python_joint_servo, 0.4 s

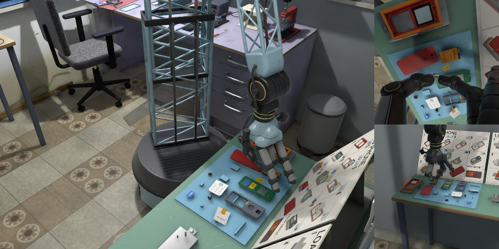R joints 3 71 9 90 -23 21 6, 739 48 64, 0 0 -100, 96 28 0, 7, tips 0 -17 158, 30 123 159, 0 13 160, -30 121 160. Torso joints 789. Camera 1421 -355 798, -77 20 -61, 26 97 0
arm.servo_j([0.046, 1.231, 0.156, 1.573, -0.405, 0.371, 0.098])
arm.gripper.move(0.007)
arm.move_thumb(0.000, -0.017, 0.158)
arm.move_index(0.030, 0.123, 0.159)
arm.move_middle(0.000, 0.013, 0.160)
arm.move_ring(-0.030, 0.121, 0.160)
torso.move(0.789)

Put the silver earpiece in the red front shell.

arm.servo_j([-0.047, 1.217, 0.096, 1.604, -0.256, 0.338, 0.344])
arm.gripper.move(0.005)
arm.move_thumb(0.000, -0.016, 0.158)
arm.move_middle(0.000, 0.012, 0.160)
arm.move_ring(-0.030, 0.120, 0.160)
